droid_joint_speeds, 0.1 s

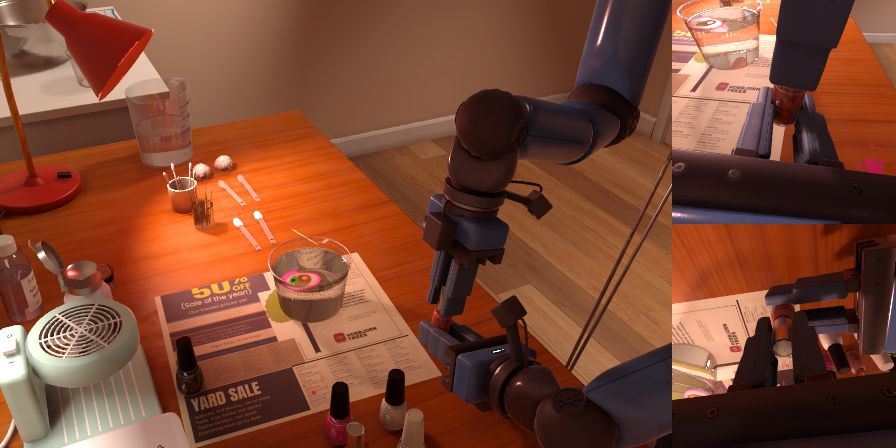R joints -21 -1 113 0 -100 21, 443 -77 849, 19 7 -98, 0 100 7, 18. L joints -12 6 65 81 -72 64, 451 -74 801, 6 -97 -24, -98 -1 -19, 22. Torso joints 682. Camera 827 424 1362, -36 -76 -55, -91 42 0

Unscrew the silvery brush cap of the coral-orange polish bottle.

[0.00, 0.00, 0.00, 0.00, 0.00, 0.00, 0.86, 0.00, 0.00, 0.00, 0.00, 0.00, 0.00, 0.89, 0.000]
